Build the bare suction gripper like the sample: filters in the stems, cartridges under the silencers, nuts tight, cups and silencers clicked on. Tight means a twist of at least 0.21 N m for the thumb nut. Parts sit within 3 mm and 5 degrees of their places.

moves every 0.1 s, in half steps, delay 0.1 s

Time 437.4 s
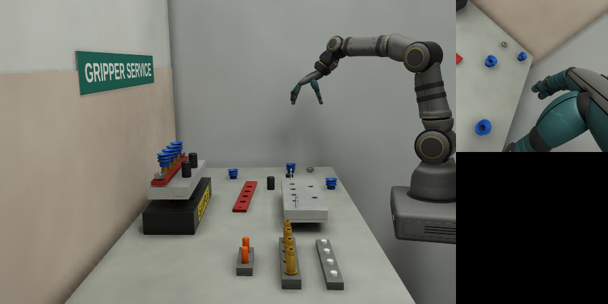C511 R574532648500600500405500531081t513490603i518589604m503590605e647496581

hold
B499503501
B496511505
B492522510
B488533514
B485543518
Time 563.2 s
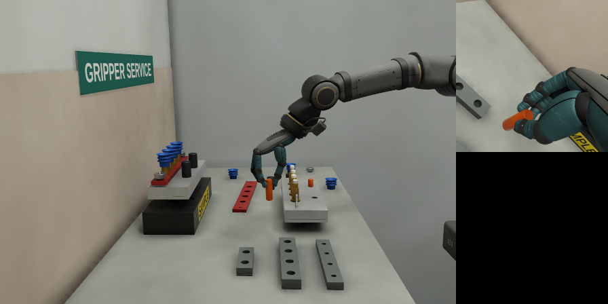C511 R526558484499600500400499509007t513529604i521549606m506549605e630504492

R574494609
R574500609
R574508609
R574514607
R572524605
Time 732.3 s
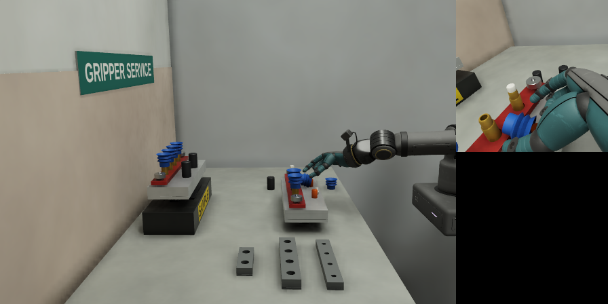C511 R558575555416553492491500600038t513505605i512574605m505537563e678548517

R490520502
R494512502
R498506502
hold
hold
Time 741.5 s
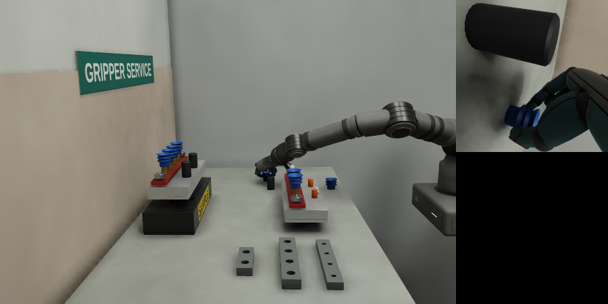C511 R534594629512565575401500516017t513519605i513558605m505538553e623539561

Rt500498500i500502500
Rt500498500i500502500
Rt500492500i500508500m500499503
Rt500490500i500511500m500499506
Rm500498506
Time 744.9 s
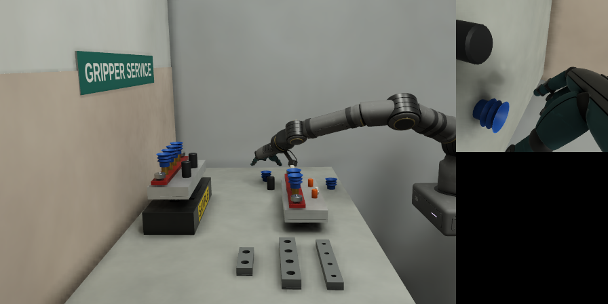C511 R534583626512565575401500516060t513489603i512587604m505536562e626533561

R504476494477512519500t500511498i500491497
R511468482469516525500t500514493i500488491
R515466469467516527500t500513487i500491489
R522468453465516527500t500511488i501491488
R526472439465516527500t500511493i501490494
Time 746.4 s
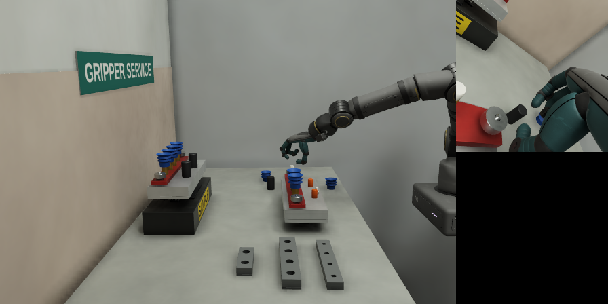C511 R552572579475596510426474562014t514520590i514557591m505536562e658513542

R537502411467516527500t500501500i500501500m500500501
R537502411467516527500i500501500
R537506413467516527500
R537506413467516525500
R537508417467516525500
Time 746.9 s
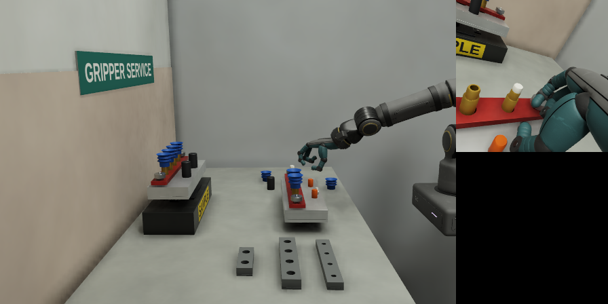C511 R560573558455588490440478577014t514521590i514558591m505537563e673518532

R533508423467516525500
R528510435467516527500
R524512447467516527500
R519512461467516527500
R513512472467514525500
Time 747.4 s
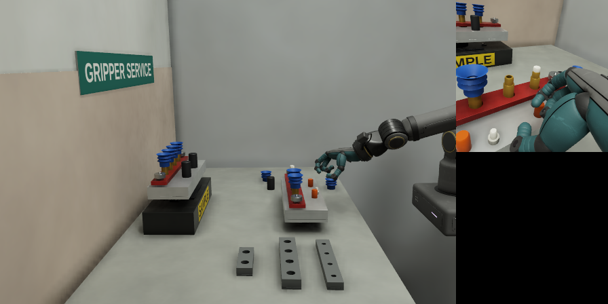C511 R566575542435572476454489588014t514521590i514558591m505537563e686528524

R506508486477510517500
R502504496
hold
hold
R486510496
R474518489
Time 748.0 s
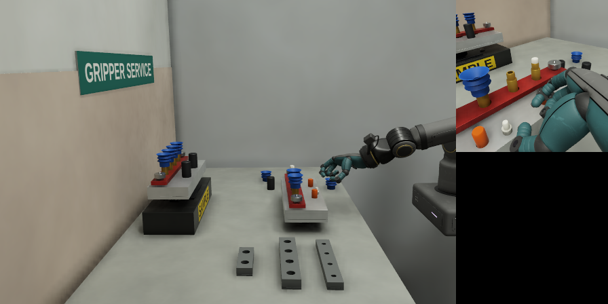C511 R567576540428564472459494591014t514521590i514558591m505537563e688532522

R468526487
R470524491
R474522493
R478518495
R484514495
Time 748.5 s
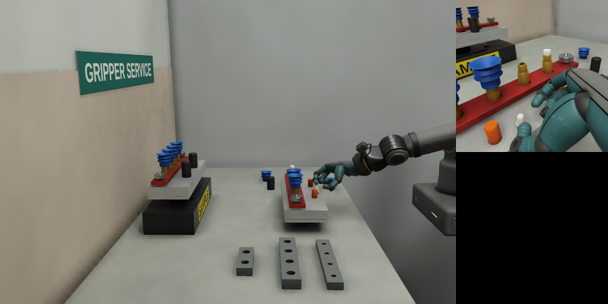C511 R560581537429564472459494591014t514521590i514558591m505537563e681536520

R490510498
hold
R498502502
hold
hold
Rt501505500i501496500
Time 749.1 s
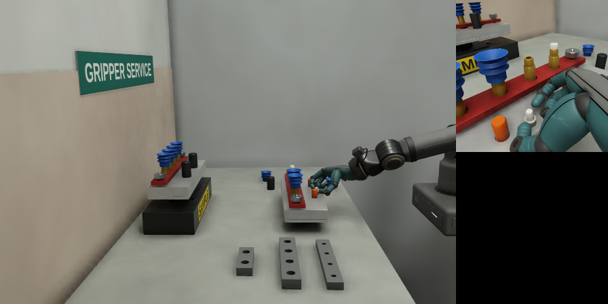C511 R559583537429564472459494591014t514521590i514558591m505537563e680537519

hold
Ri500496500
Ri500496500
Rt500501500i500496500
Rt500502500i501496500
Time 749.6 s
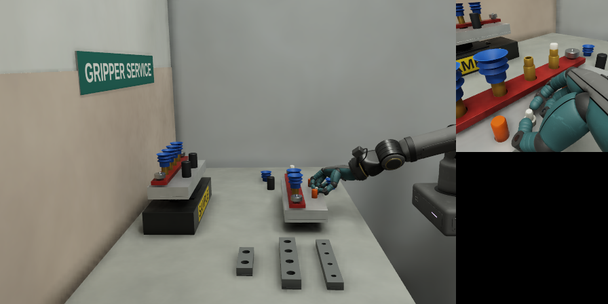C511 R559583537429564472459494591006t515526590i515552591m505536563e680537519

Rt500502500i501495500
Rt500503500i500496500
Rt500503500i500496500
Rt500503500i500495500
Rt500499500i500499500
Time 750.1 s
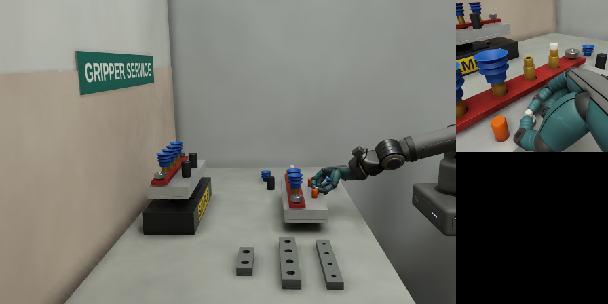C511 R559583537429564472459494591000t515529591i515547592m505536563e680537519

Rt500502498i501498498m500500498
Rm500500497
Rt500504498i501496498
Rt500502500i500498500m500500497
Rm500500497
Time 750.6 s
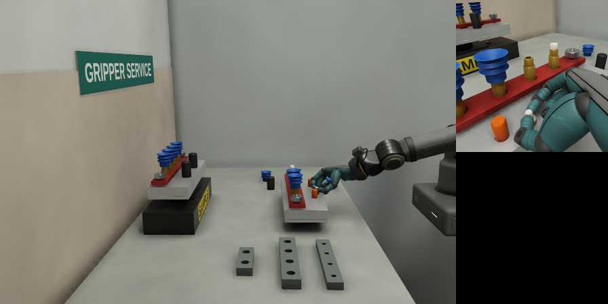C511 R559583537429564472459494591000t515529590i516546591m505536559e680537519

Ri500498499
hold
R498492502502500498500
R498478502504498496500
R498462510510494490500
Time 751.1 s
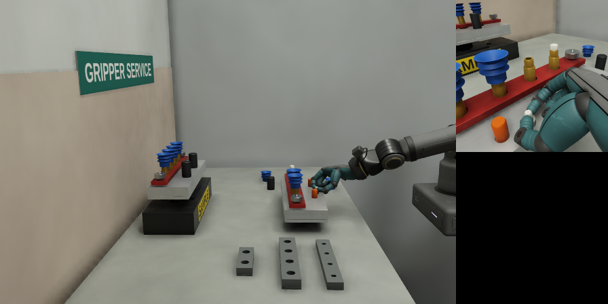C511 R559582537429565473459493591000t515529590i516546592m505537557e680537520

R499452526519490481500
R498454548525486475500
R497464572529484473500
R497478590529484473500
R498490602529484471500
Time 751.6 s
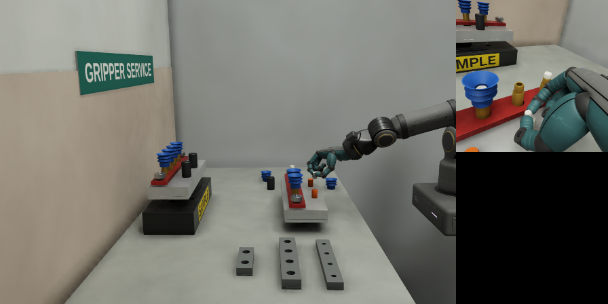C511 R559573548445581480447485584000t515529590i516546592m505536557e676522528

R498500606529484471500
R498506608529484471500
R498510608531486473500t500503499i500497499
R498516606531486473500t500504498m500500499
R498518606529484473500i501496498m500501498
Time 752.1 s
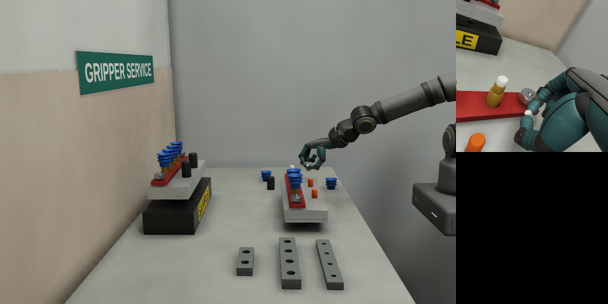C511 R559575573467594496434480572000t515529590i516546592m505536557e666512540

R498522604529484471500
R500522604529484471500t501503499i501497498
R500524602529486473500
R500528602529486473500m500500501
R498530602529484473500i500497499
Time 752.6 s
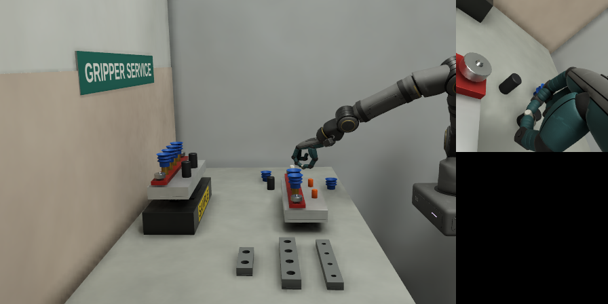C511 R560581597488598516421481558000t515529590i516546592m505537555e655509550

R498532602529484473500
R499534600529484473500
R501536598531484473500m500499501
R501536592531484471500i501497498
R501536582529484473500i501496498
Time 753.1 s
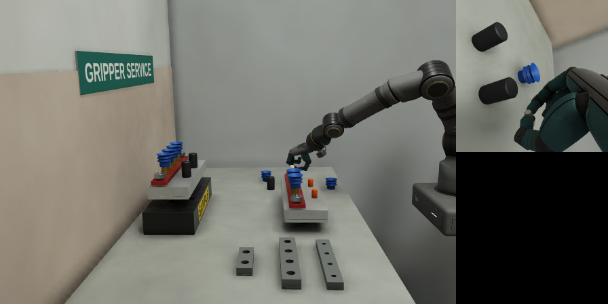C511 R561589621506592539411488543000t515529590i516546592m506537557e643513558

R500534570529484473500m500500499
R498530554529484473500
R499528536529484473500
R499522522525488479500
R500512510514494488500i500497498
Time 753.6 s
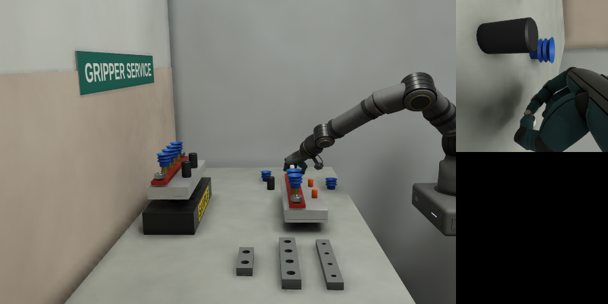C511 R561596633518578559405499530000t515529590i516546592m506537556e634521558

Rt500502499m500500501
hold
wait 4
R500500500
hold
hold
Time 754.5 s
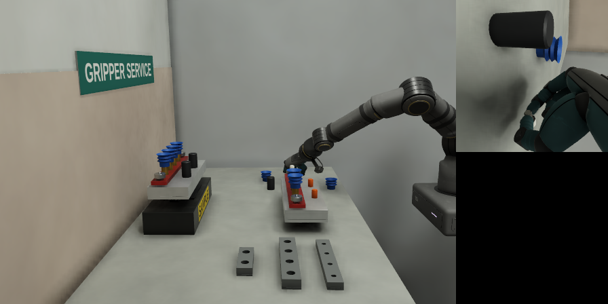C511 R561596633519577561405500530000t515529590i516546592m506537557e634522558

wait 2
R500504502
R500508502
R500510502
R500508500
R500508500
R500508500
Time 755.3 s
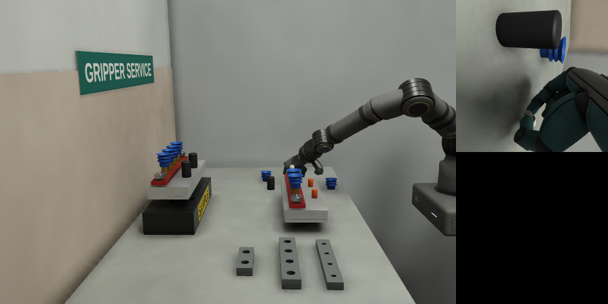C511 R561598633519577561405500530000t515529590i516546592m506537557e633524557

R502510502
hold
R500504502
hold
hold
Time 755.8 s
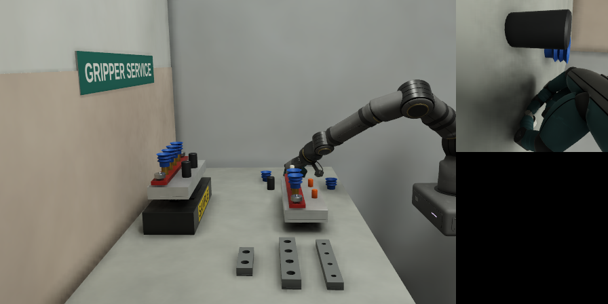C511 R561599633519577561405500530000t515528590i516545592m506537557e632524557

Ri500498499
Rt500501500i500499500
Rt500499500i500501500
Rt500498500i500502500
Rt500498500i500502500
Rt500497500i499503500
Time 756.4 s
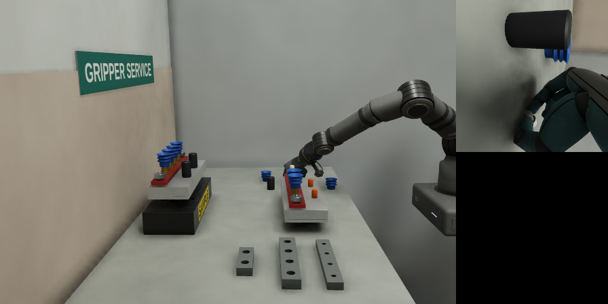C511 R561599633519577561405500530002t515527590i516547591m506537557e632524557

Rt500494500i499508500m500500501
Rt499491500i498513500m500500502
Rt499491501i498512500m500501503
R500498502i499509500m500500504
R500486502498498500500t500501500i500501500m500500504
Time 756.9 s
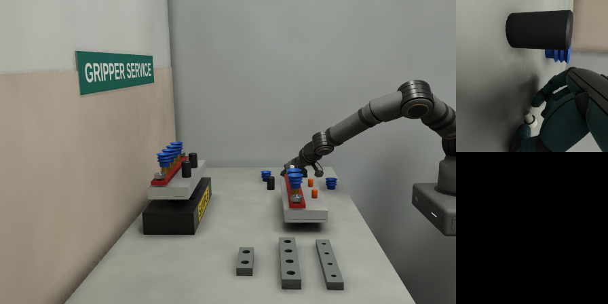C511 R561599633519577561405500530019t514517591i514560591m506537560e632525557

R502476502494498502500i500497500m500500502
R504474506482500505500t501505499i501494499m500500498
R504480510470502511500t500502500i500499500m500500501
R504486512461502515500t500501500i500499500m500500501
R506488514459500517500t500503499i500498499m500500499
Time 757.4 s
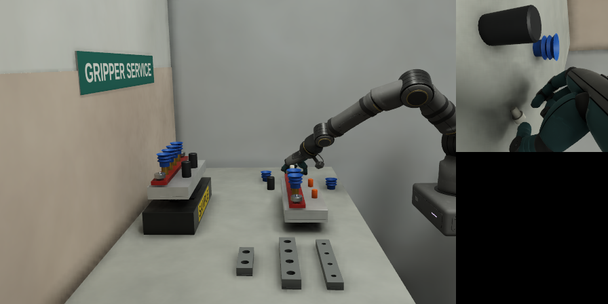C511 R561595634515586548405500530014t514521590i514557591m506537562e636515568

R506488514457500517500t500499500i500500501m499500500
R506486514457500517500t500501500i500498500
R506486514457500517500t500499501i500501501m500500501
R506488514457500517500
R506490514457500517500
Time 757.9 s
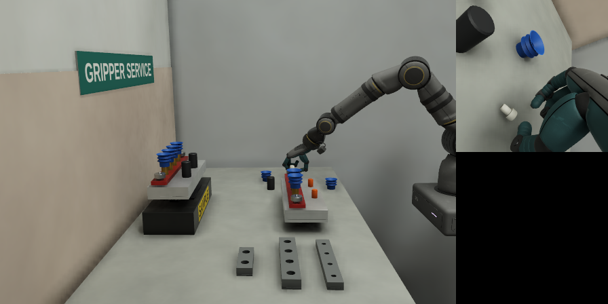C511 R562593636503598518405497531013t514521591i514557591m505537562e646506591

R506492514457500517500
R506494514457500517500
R506494514457500517500
R504496512457500517500
R504498512455500516500
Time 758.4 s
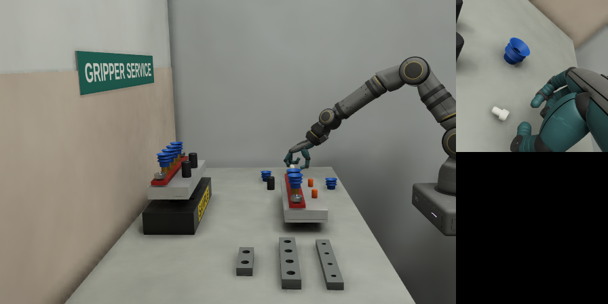C511 R563592638490598486405495532013t514521591i514557592m505537562e655508611

R504498512455500516500
R506500512457500517500e524534561
R504500510457500517500
R504500508457500517500
R504502510457500517500
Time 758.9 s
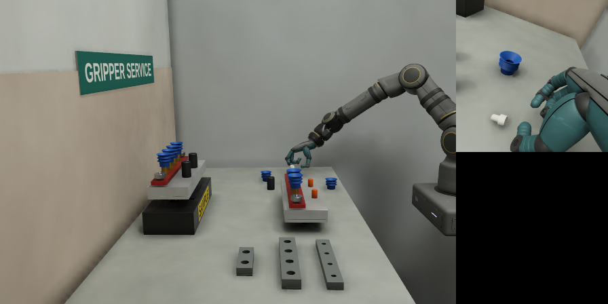C511 R564591639478586454406495534013t514521591i514557592m505537562e661515624

R504504510461500515500
R502504506474500511500
R500502502486500506500
hold
hold
